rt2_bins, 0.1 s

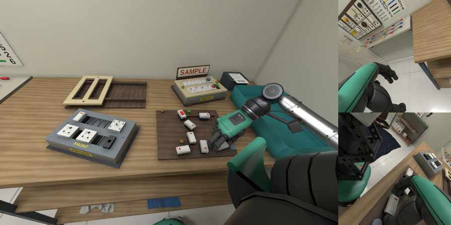R 219 -387 41, -1 0 -100, 26 97 0, 52, tips 15 13 124, 24 80 125, 7 80 125, -10 40 66, -21 39 59. L 422 520 195, 0 0 -100, -100 0 0, 55, tips 15 -12 124, 24 -81 126, 6 -82 125, -10 -40 66, -21 -39 60. Base. Head -35 37. Camera 132 -50 435, 56 -46 -68, -57 -82 8

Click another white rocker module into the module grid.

0 128 128 128 128 128 128 118 128 128 128 128 128 128 128 128 128 128 128 128 128 128 128 128 128 128 128 128 128 109 128 128 128 128 128 128 128 128 128 128 128 128 128 128 128 128 128 128 128 128
